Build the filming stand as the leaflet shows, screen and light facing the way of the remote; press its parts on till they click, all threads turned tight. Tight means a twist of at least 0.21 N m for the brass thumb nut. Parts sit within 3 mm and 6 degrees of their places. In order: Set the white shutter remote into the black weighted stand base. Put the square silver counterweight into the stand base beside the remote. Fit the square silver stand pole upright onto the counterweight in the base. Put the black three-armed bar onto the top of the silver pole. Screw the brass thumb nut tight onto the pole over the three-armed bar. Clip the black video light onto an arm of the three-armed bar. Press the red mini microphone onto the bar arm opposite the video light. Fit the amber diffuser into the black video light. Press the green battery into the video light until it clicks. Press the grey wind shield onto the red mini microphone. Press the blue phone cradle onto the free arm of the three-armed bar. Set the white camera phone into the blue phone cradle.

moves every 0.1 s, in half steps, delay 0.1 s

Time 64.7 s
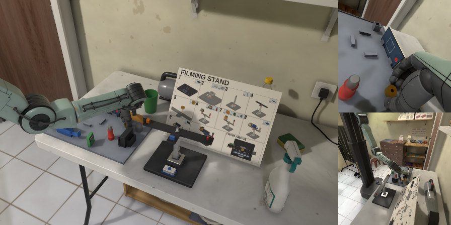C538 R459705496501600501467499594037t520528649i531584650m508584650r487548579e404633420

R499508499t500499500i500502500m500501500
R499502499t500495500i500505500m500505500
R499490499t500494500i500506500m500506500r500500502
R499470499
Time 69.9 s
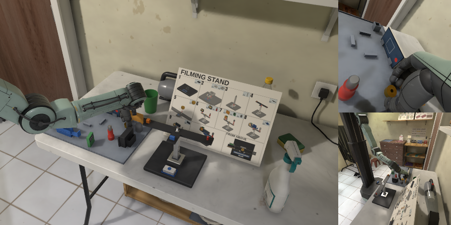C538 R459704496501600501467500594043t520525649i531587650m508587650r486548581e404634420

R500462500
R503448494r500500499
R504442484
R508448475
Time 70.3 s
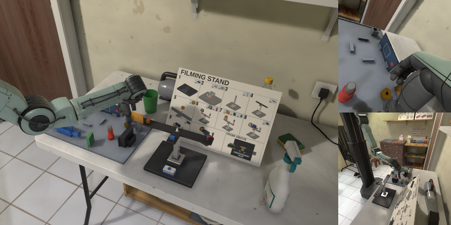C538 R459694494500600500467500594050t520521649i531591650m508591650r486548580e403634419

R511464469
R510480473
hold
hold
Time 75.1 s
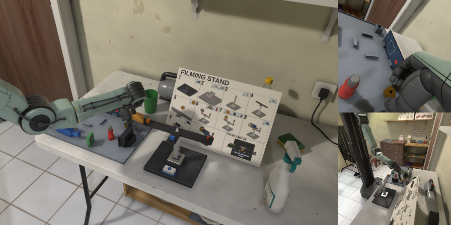C538 R459703496504600504458498591037t519528648i531584650m508584649r487548580e404634420

R499494499508470489500
R497498497508470489500
R497500497510472490500
R497500497508472491500
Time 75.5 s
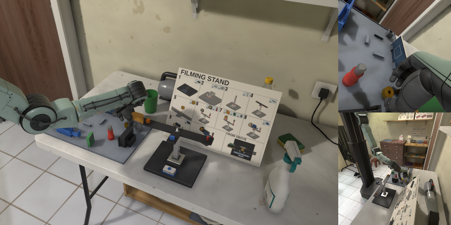C538 R458702496511599513439496579037t519528648i531584650m508584649r487548580e405633420

R497504497506478491500
R500514500
R500520500500498500500
R500518500
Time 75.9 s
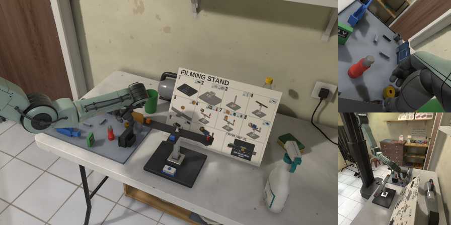C538 R458704495513598517431497572037t519528648i531584650m508584649r487548580e406632420

R500514500
hold
R499502499
hold
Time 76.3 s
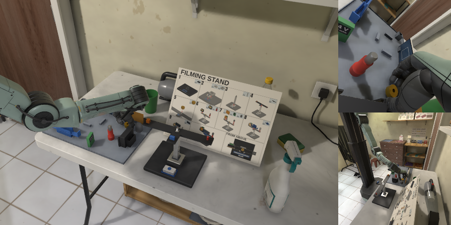C538 R458706495513598517431497572037t519528648i531584650m508584649r487548580e406632421

hold
Rt500503500i500498500m500498500
R500500500t500505500i500496500m500496500
Rm500496500
Rt500504500i500496500m500496500
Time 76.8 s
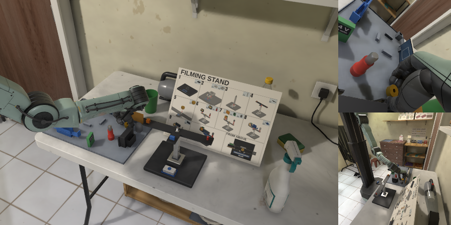C538 R458706495513598516431497572031t520531649i531581650m508581649r487548580e406632421

Rt500498500i500496500m500496500
Rt500498500i500496500m500496500
Ri500496500m500496500
Ri500496500m500496500
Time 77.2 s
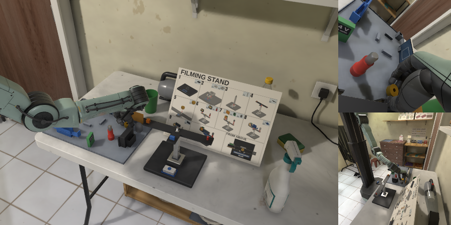C538 R458706495513598517431497572027t519530649i531576650m508577650r487548580e406632421

Ri500496500m500495500
Ri500496500m500501500
Ri500495500
Rt500503500i500499500m500499500r500500499
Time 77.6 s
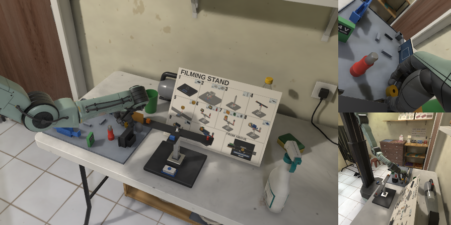C538 R458706495513598517431497572025t519530649i531573650m508575650r487548580e406632421

Rt501509499i499497499m500494499r500500497
Rt501510498r500500496
R500498500t501510498i499496498
R500490500t501511497i499495498m500495498r500500496
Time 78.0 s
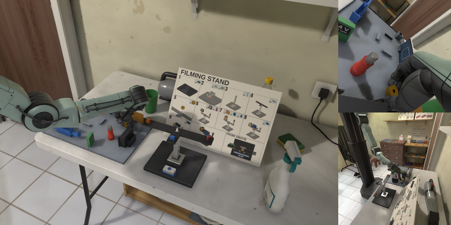C538 R458706495513598516431497572022t520532649i530573650m508573650r487548577e406632421

R500476500t501512497i499494498m499494497
R500456500r500500497
R501434499r500501497
R506410497t501514497i499493498m500494498r500501497
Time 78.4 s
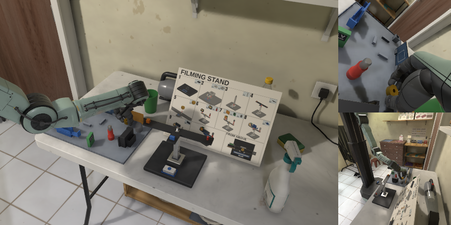C538 R458697495513598517431497572021t520532648i530573650m507573649r487549573e405633419

R513400487t501516496i499492497m500493497r500501497
R525402474t501518495i499491497m500492497r500501497
R541412462499502501500r500501497
R555426447500506500500r500501498
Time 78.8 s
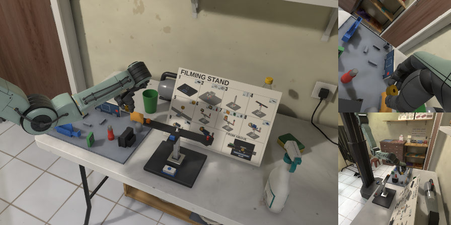C538 R464675490513598516431497573020t519533648i531572649m508573650r487550569e408632418

R566442436500510500500r500502498
R572454430499510501500
R573458429499508501500
R572462428500508500500
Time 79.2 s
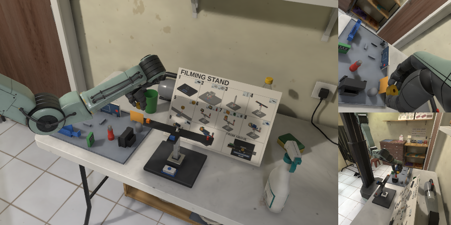C538 R479664475514598516437497577020t519533648i531572649m508573650r487552567e417627412

R572464428500508500500
R572464428500508500500
R572462428499508499500
R572462428499510499500
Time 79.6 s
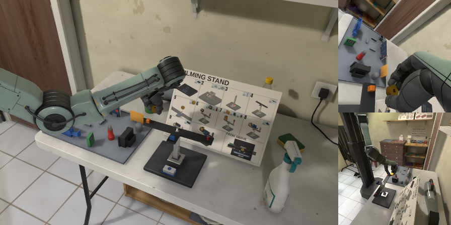C538 R495656458515598515441496581020t519533648i531572649m508573650r487552567e428619406

R570466429499510499500
R569478430499508499500
R556500443500506500500
R532530467500504500500
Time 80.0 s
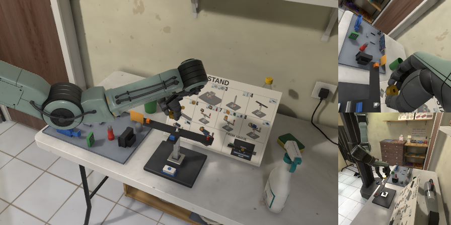C538 R510652443515598515447496584020t519533648i531572649m508573650r487552567e438608399

R513540487
R501522499
hold
hold
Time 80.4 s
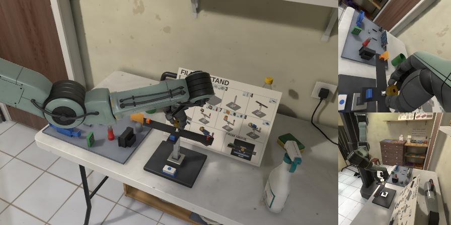C538 R512657442516598514447496585020t519533648i531572649m508573650r487552567e438608398

R500500500
hold
hold
R497504503
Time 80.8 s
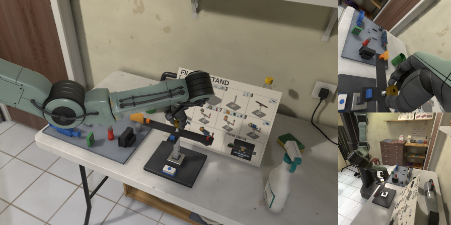C538 R512658442516598514447497585020t519533648i531572649m508573650r487552567e438608398

R496510501
R497514500
R500514500
R500514500
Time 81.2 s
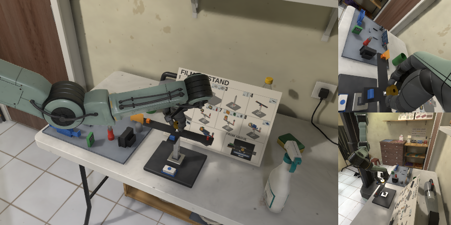C538 R511660442516598514447496585020t519533648i531572649m508573650r487552567e438608398

R500512500499500499500
R500508500
hold
hold
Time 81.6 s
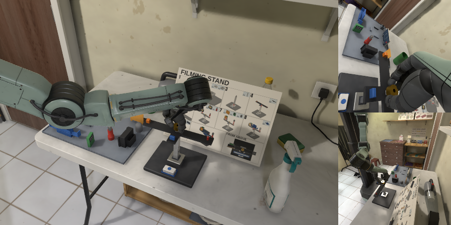C538 R511662442516598514447497585020t519533648i531572650m508573650r487552567e438609398

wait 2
R499500499
R499502499500502500500
R500502500500516500500
R499502501500532500500
R499502501500538500500i498492498m500491496
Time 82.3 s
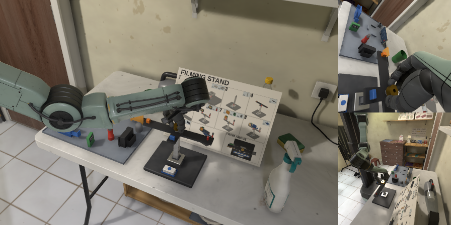C538 R511662442518598511458497591020t519533648i531572649m508573650r487552567e434614397

R499502501500538500500
R499502501500538500500
R499502501500538500500
R499502501500538500500
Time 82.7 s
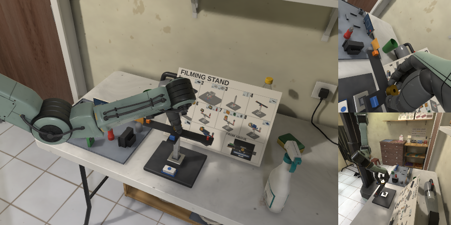C538 R511662442520598506486497599020t519533648i530572650m508573650r487552567e426623397

R500502500500538500500
R499502501500538500500
R499502501499538499500
R499502501499538499500
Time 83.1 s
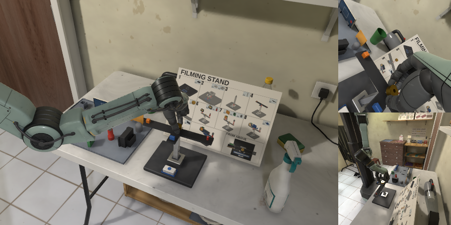C538 R511662443521598500515497599020t518533648i530572650m509573650r487552567e418630397

R499502501500538500500
R500502500500538500500
R500502500499540499500
R499502501499540499500
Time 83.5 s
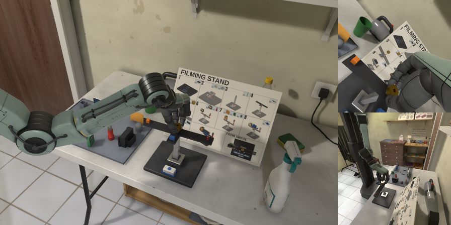C538 R511662443520598494543497590020t519533648i530572650m509573650r487552567e412634399

R499502501500538500500t503517496i499492497m499490496
R500502500500538500500
R499502501499538499500
R499502501497538500500
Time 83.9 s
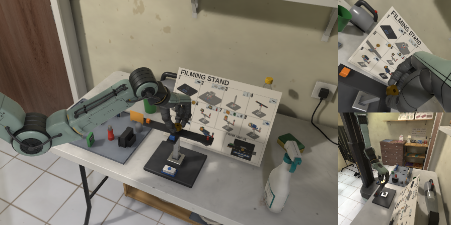C538 R512662443518598489567496574020t519533648i531572650m508573650r487552567e407637401

R500502503499536501500
R500502500500522500500
hold
hold
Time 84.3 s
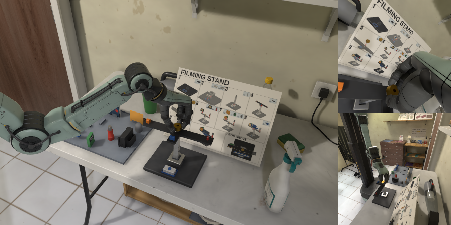C538 R512662443515598486579497561020t519533648i531572650m508573650r487552567e406637403

Rt503513497i499494498m500492497
R499500499t501504499i500498499m500497499
Rt500499500i500501500m500501500
R500500500
Rt500499500i500501500m500501500
R500500500501500501500t500499500
R503500497507494510500t500497500i500503500m500503500
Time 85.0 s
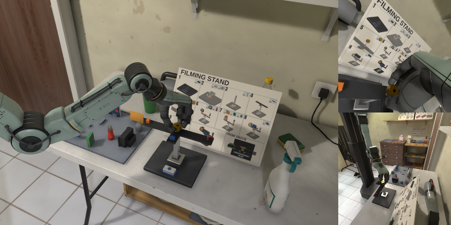C538 R512662443515598486579497562025t519531648i531574650m508576650r487552567e406637403

R503498494513486518500t500494500i500509500m500509500r500498504
R503496494517482520500t500496500m500509499r500497507
R504496496517478520500t501499500m500506500r500497509
R503496497510458513500t501502500m500501500r500498507
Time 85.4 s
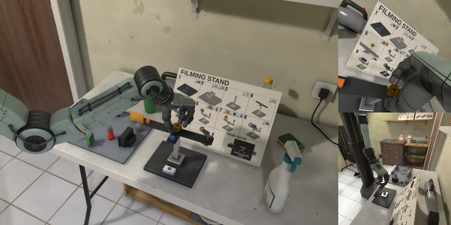C538 R512662442502600498570500572038t519527648i531583650m508584649r487549574e414633400

R501496499503438506500r500499505
R500498500501428501500r500500503
R501498499501426501500r500500502
R501498499501428501500
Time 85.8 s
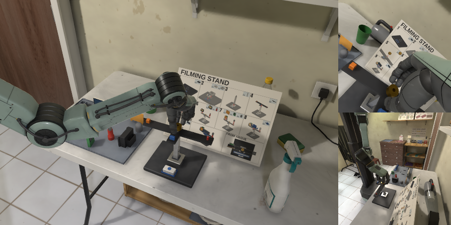C538 R512662442500600499525501597036t520529648i531583650m508584650r487548579e426622398

R500498500500438500500r500500501
R499500501500446500500
R500500503500450500500
R500498500500466500500
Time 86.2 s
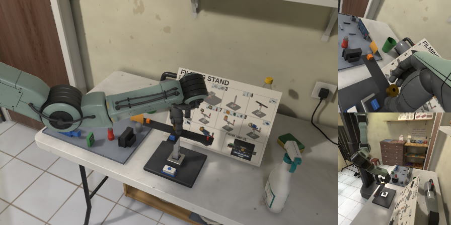C538 R512662442500600500480500598036t520529648i531583650m508584650r487548580e438608399

hold
hold
hold
R499502501500500500500t500503500i500496500m500496500
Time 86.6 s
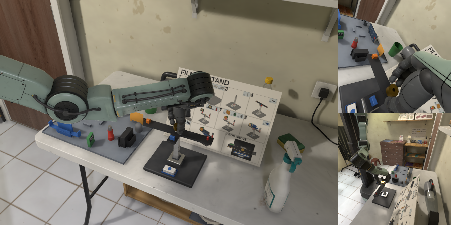C538 R512662442500600500475500597036t520529648i531583650m508584650r487548580e440605400

Rt500504500m500495500
Rt500504500i500496500m500495500
Rt500504500i500495500m500495500
Rt500503500m500495500
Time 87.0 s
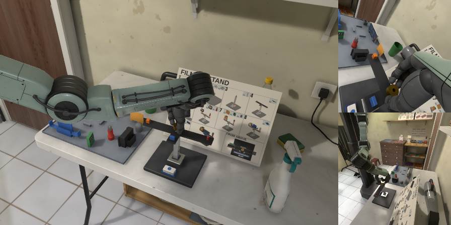C538 R512662442500600500475500597027t520533648i531579650m508578650r487548580e440605400

Rt500499500i500495500m500495500
R500500500500504500500i500495500m500499500
R500500500500522500500i500495500
R500500500500542500500t500503500i499499500m500498500
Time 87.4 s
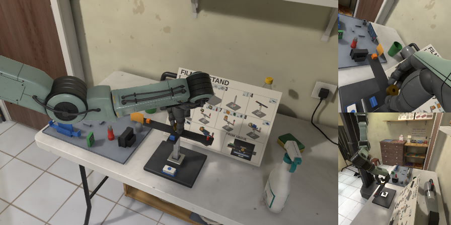C538 R512662442500600500482500598024t519531649i531574650m508576650r487548580e437608399

R500500500500550500500t500508499i499498499m500496499r500500498
R500500500500554500500t501512498i499496498m500494498r500500496
R500500500500564500500t502513497i499494498m499493497
R500500500500572500500t502514497i499492498m499492497r500500496
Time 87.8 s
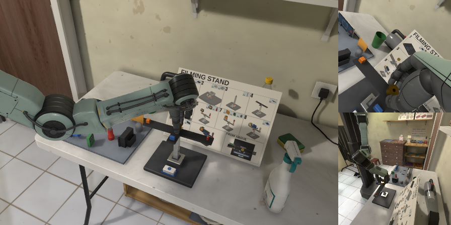C538 R512662442499600499525501597021t519534649i531574650m508575650r487548576e426622398

R500500500499572499500r500500497
R499500501499572499500t502513497r500500497
R499500501501572499500r500501497
R500500500500572500500
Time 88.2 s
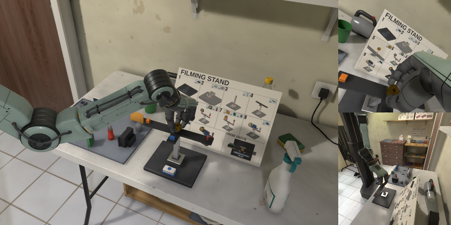C538 R512662442499600500573500568021t519534649i531573650m508574650r487549573e414633400

R500500500499572499500r500501497
R497500500499570499500
R497500500497570500500r500501497
R499502501499572501500
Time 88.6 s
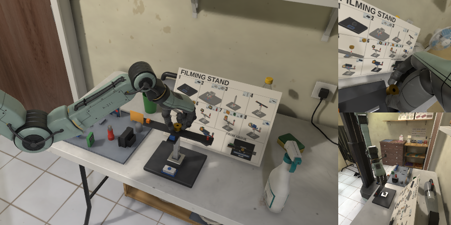C538 R512662442500600501598500520021t519534649i531574650m508574650r487550569e408636405

R497500500499574501500
R497500500497574500500r500502499
R499502501497574500500
R497500500499576501500
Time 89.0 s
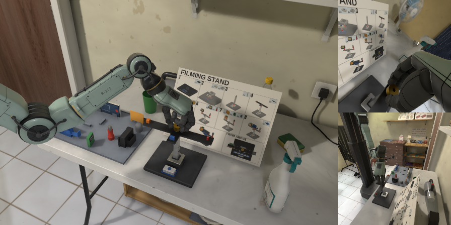C538 R512662442500600501593500463021t519534649i531574650m508574650r487552568e409633413

R497500500497576503500
R499502501497576503500
R497500503499572501500
R497500500499570501500
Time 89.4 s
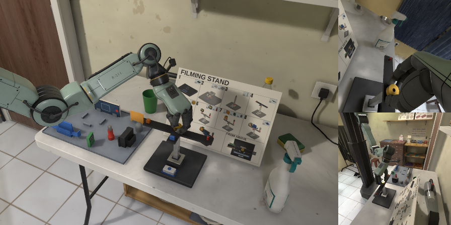C538 R512662442501600501558500418021t519534649i531574650m508574650r487552567e417623422

R497500500499562504500
R497500503500550503500
R497500503499542501500
R497500503500540503500
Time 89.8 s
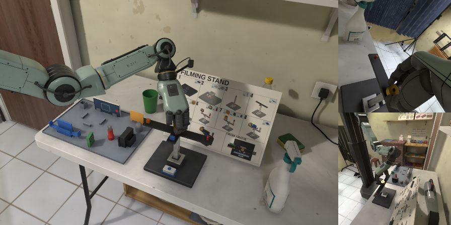C538 R512662442501600500520500402021t519534649i531574650m508574650r487552567e427609428

R499500501501538501500
R497500500501524501500
hold
R497500503499502501500t502511497
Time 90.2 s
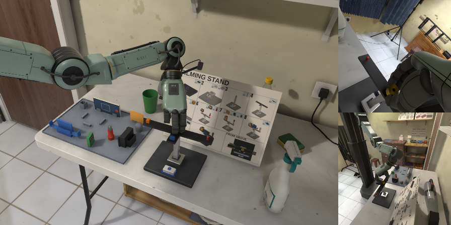C538 R512662442500600501501501400021t519534649i531574650m508574650r487552567e432600430

Rt502513497
R499500501501500501500
hold
Rt501511498i498493498m500494498
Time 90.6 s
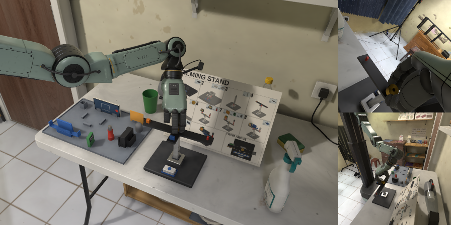C538 R512662442500600500500500400021t520534649i531574650m508574650r487552567e433598430

Rt500505499i499497499m500497499
R499498501t500500499i500501500m500501500
Rt500499500
R499498501m500501500
Rt500499500i500501500
R499498501500498500500t500498500i500502500m500502500
R500500500500486500500t500495500i500506499m500507499r500499502
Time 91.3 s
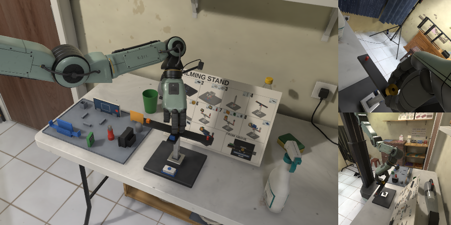C538 R512662442500600500501500400026t520532649i532577651m508576651r487552567e433599430

R500500500500470500500t500496500i499507499r500497507
R500500500500460500500t500499500i499505500r500497508
R500500500500458500500i499501500m500501500r500498508
R497500500500458500500i500499500r500499505
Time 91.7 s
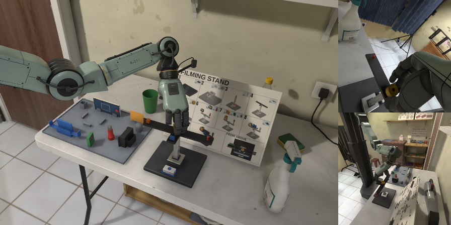C538 R512662442499600501528501404035t519529649i531583650m508583650r487549576e425611427

R500500500500450497500t500501500r500500504
R500502500501438499500r500500502
R499502499500432500500
R500500500500430500500
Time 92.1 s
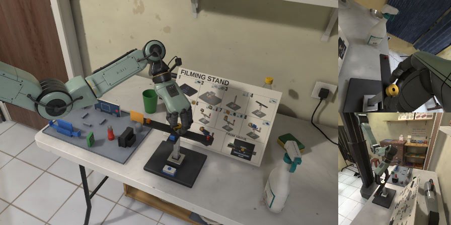C538 R512662442499600500568501426033t520530649i531582650m508583650r487549579e416625421

R500500500501426499500
R500502500501424499500
R500502500501426499500
R501500499501428499500
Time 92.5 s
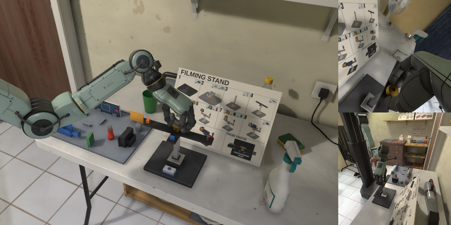C538 R512662443499600500597500475033t520530649i531582650m508582650r487549579e408634411

R500500497500428500500
R500500500501428501500
R500500500503430500500
R501502499503430500500
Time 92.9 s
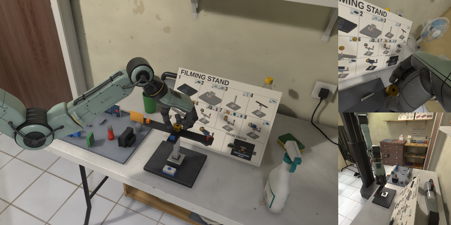C538 R512662442500600499595500530033t520530649i531582650m508582650r487549579e408636404

R501502499501430501500
R500500500503430503500
R500500500503428503500
R500500500501428501500
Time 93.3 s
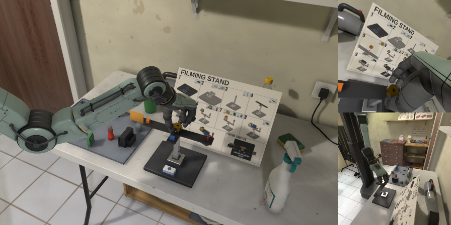C538 R512662442500600499565501576033t520530649i531582650m508582650r487549579e416631399

R500500500501428501500
R501500499500428503500
R501498499500430503500
R500498500503436503500
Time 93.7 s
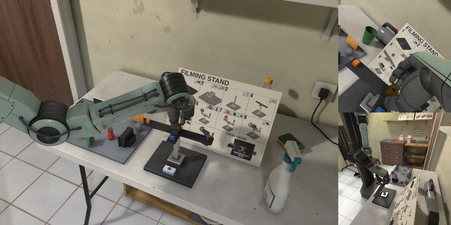C538 R512662442501600499516501599033t520530649i531582650m508582650r487549579e428620398

R500498500503446503500
R500498500500454503500
R500498500499456501500
R499498501500462500500
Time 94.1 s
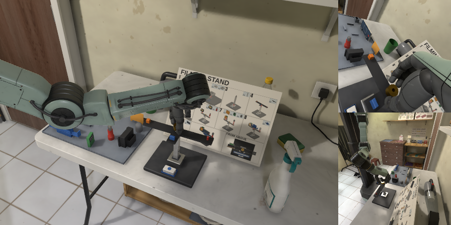C538 R512662442500600500477500597033t520530649i531582650m508582650r487549579e439606400

R500498500500480500500
hold
R499498499500500500500
hold
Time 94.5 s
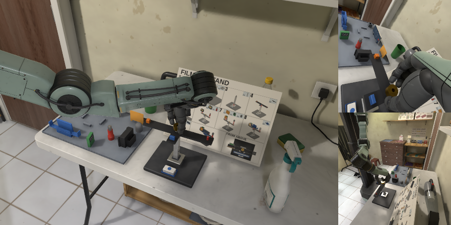C538 R512662442500600500468500595033t520530649i531582650m508582650r487549579e442601401

Rt500503500i500497500m500498500
R500502500t500505500i500495500m500495500
Rt500505500i500495500
R499502501t500505500i500495500m500495500
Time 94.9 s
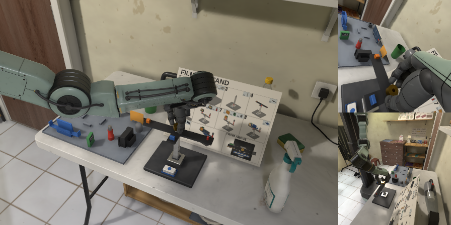C538 R512662442500600500468500595026t520533649i531578650m508579650r487549579e442601400

Rt500499500i500495500m500495500
Ri500495500m500495500
Ri500495500m500501500
R500500500i500494500m500502500
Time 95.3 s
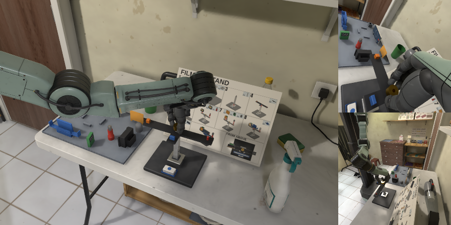C538 R512662443500600500468500595023t519532649i531573650m508575650r487549579e442602401

R501500499500506500500t500504499i500499499m500498499
R501500499500522500500t501509498i499498499m500495499r500500499
R500500500500538500500r500500496
R500500500500544500500i499497499
